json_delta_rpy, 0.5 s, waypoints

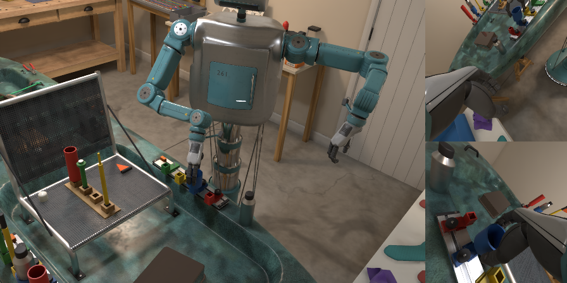R 446 -62 85, 1 -1 -100, 100 -2 1, 69, tips 15 5 124, 24 89 126, 6 89 126. L 364 459 247, -24 20 -95, -73 61 31, 40, tips 15 -19 124, 24 -74 125, 6 -74 126. Base. Camera 1637 217 1066, -82 -15 -55, -22 97 6

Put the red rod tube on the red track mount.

{"right": {"position": {"x": 0.0, "y": 0.0, "z": 17.7}, "grip": 0.74, "thumb": {"thumb_x": 0.0, "thumb_y": -0.4, "thumb_z": -0.1}, "index": {"index_x": 0.0, "index_y": -0.1, "index_z": -0.6}, "middle": {"middle_x": 0.0, "middle_y": -0.2, "middle_z": -0.6}}, "left": {"thumb": {"thumb_x": 0.1, "thumb_y": -0.5, "thumb_z": -0.4}, "index": {"index_x": 0.0, "index_y": -0.1, "index_z": 0.0}, "middle": {"middle_x": -0.1, "middle_y": 0.6, "middle_z": -0.5}}}
